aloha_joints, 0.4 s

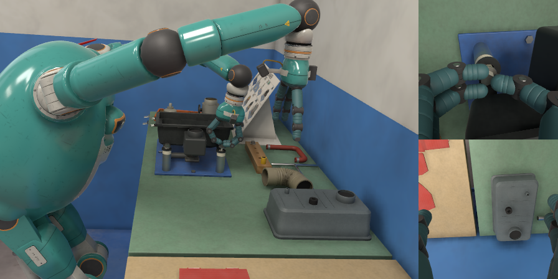R joints 132 70 -91 59 108 -105 -73, 589 -363 302, 0 0 -100, 0 100 0, 126, tips 0 -75 146, 12 74 147, -12 74 147. L joints 118 42 -86 84 -72 88 -118, 501 44 99, -15 5 -99, -99 7 16, 2, tips 0 11 129, 12 -8 130, -12 -8 131. Torso joints 409. Base. Camera 316 -1290 572, 10 94 -32, 99 -8 7
[2.060, 0.728, -1.504, 1.468, -1.260, 1.537, -2.061, 0.01, 0.000, 0.011, 0.129, 0.012, -0.008, 0.130, -0.012, -0.008, 0.131, 2.308, 1.229, -1.583, 1.025, 1.889, -1.833, -1.269, 1.00, 0.000, -0.075, 0.146, 0.012, 0.074, 0.147, -0.012, 0.074, 0.147, 0.409, 0.000, 0.000, 0.000]

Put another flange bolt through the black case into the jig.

[2.058, 0.739, -1.504, 1.476, -1.254, 1.527, -1.987, 0.00, 0.000, 0.008, 0.128, 0.012, -0.005, 0.129, -0.012, -0.005, 0.130, 2.308, 1.229, -1.583, 1.024, 1.889, -1.833, -1.270, 1.00, 0.000, -0.075, 0.146, 0.012, 0.074, 0.147, -0.012, 0.074, 0.147, 0.409, 0.000, 0.000, 0.000]
